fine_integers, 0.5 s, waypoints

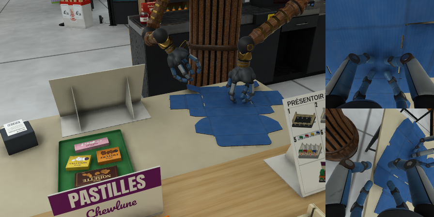R 522 -79 81, -5 59 -81, 100 8 0, 72, tips 0 -45 179, 46 0 179, 0 46 179, -46 0 179. L 654 188 21, 1 -4 -100, -83 56 -3, 43, tips 0 30 177, 33 0 179, 0 -33 179, -32 -1 178. Base. Camera 2056 139 735, -84 -22 -49, -23 97 -5
52226,-7937,8058,-17739,-19207,-5822,7174,0,-4540,17899,4566,-18,17860,-7,4593,17872,-4576,-16,17896,65426,18840,2064,14647,-27704,615,4341,0,3028,17737,3282,-1,17864,4,-3273,17871,-3233,-61,17774,0,0,0

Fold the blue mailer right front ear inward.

52357,-7964,8024,-17747,-19206,-5803,7189,0,-4549,17897,4528,-18,17857,42,4554,17850,-4505,-15,17931,64889,19252,1158,13220,-28300,844,4856,0,3577,18054,3299,-1,17901,4,-3278,17921,-3326,-5,17932,0,0,0
